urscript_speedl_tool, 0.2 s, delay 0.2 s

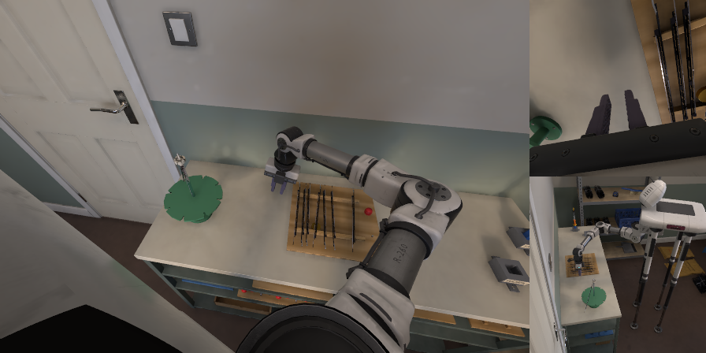R 47 616 510, -12 99 -2, 95 11 -29, 22. Base. Head 30 47. Camera 709, 0 73 68, 100 0 0

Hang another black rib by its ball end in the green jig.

speedl(in_tool([0.096, 0.122, 0.044, -0.22, -0.45, -0.18]), a=5)
rq_move(203)
set_base([0.000, 0.000, 0.00])
set_head([0.00, 0.00])
